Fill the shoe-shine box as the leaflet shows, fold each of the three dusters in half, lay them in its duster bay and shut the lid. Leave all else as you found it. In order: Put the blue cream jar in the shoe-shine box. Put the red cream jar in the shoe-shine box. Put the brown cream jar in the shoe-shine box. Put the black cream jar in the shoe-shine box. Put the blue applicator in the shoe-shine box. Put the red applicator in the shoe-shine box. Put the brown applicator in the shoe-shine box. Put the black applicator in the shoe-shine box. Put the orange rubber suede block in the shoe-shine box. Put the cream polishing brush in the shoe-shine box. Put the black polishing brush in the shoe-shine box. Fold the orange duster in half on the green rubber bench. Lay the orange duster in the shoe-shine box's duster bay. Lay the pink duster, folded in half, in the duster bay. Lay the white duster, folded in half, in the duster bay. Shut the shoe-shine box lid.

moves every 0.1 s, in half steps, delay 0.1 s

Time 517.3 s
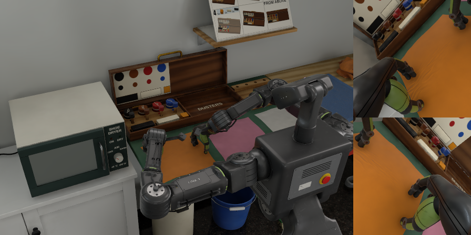C535 R518763570500600501442499582053t515510624i524576625m506579625r490540566l479539559e598708590 L472763550500600501520501402054t515490624i524423626m507420625r490460566l479461560e476718450

Ri500495500m500494500 Li500506500m500505500
R503506501 Lm500505500
Ri500496500m500499499 Li500502499m500505500
Ri500496500 Lt500498500m500505500
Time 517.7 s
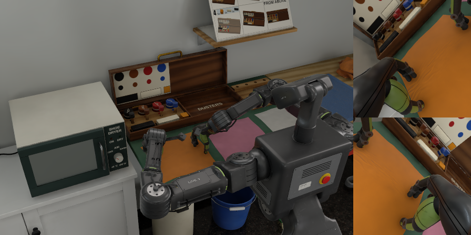C535 R518763570500600501443499582051t515508624i524570625m507577626r490540566l479539559e598708590 L472763551499600502520502402051t515491624i524425626m507427625r490460566l479461560e476718450

Ri500496500 Lm500505500
R503504501i500496500 L502504499m500505500
Ri500495500 Lt500496500m500501499
Ri500495500 L502506499t501482498i499507499m499507497r500500498l500500499
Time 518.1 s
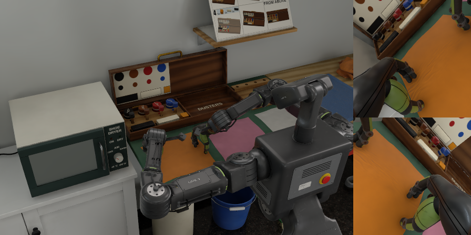C535 R518763570500600501443499582049t515509624i524567626m507577625r490540566l479539559e598708590 L472763551499600502520502402048t515491624i524426625m507429626r490460566l479461560e476718450

Rt500502500i500494499 Lt502468494i498513497m499513495r500500497l501500497
R504506499t500510500m500497500 Lt503460490i498517496m499516494r500500497
Rt501524497i498489496m499491498r500501498l500500498 Lt503467491i499514497m500513496r500500497l501499497
R503506501t503537493i497485495m499485496r500500497 Lt502483494i499512497m500511497r500500497l501499497
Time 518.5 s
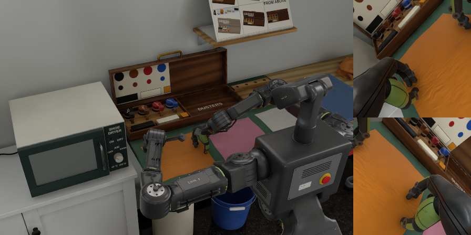C535 R518763569500600501443499582043t514510624i524561625m506575625r490540566l479539559e598708590 L472764550500600501520501402000t517458618i522441622m506444620r490460563l479461557e476718450

Rt504539490i498485494m499485495r500500497l501500497 Lt498516508i502494504m501495506r500500503l500500503
R501498502500500500500t503529490i498487496m500487496r500500497 Lt498515508i501495504m500495506
Rt502518493i498488497m500490498r500500497l501501498 Lt498511506i501496503m500497504
Ri497486496m500493499r500500497l500500498 Lt499501502i501499502m500501502
